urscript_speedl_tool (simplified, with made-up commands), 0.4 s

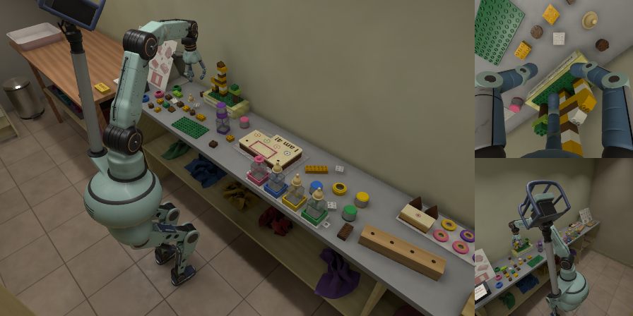R -258 801 1527, 0 100 0, 53 0 85, 49, tips 0 -33 146, 28 16 147, -28 16 147. Base. Camera 1001, -3 67 74, 100 5 0

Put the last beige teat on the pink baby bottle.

speedl(in_tool([0.170, 0.092, 0.104, 0.02, 0.00, -0.03]), a=5)
rq_move(166)
set_thumb([0.000, 0.000, 0.000])
set_index([0.000, 0.000, 0.000])
set_middle([0.000, 0.000, 0.000])
set_base([0.000, 0.000, 0.000])
